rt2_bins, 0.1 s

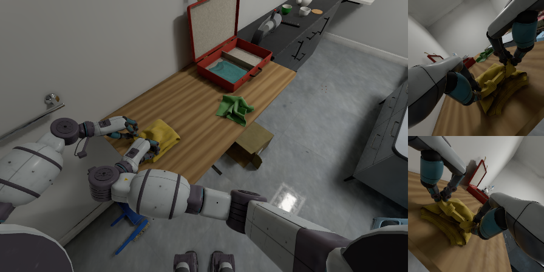R 469 223 66, 38 -25 -89, 82 -36 44, 0, tips 22 48 153, 30 66 155, 6 62 154. L 568 327 66, 28 -34 -90, -45 78 -44, 0, tips 21 -41 154, 30 -60 154, 6 -61 154. Base. Head 0 56. Camera 111 0 728, 56 0 -83, 0 -100 0

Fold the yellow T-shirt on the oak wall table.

0 127 129 125 128 127 128 255 128 128 128 128 128 128 128 128 128 127 129 125 128 128 128 255 128 128 128 128 128 128 128 128 128 128 128 128 128 128
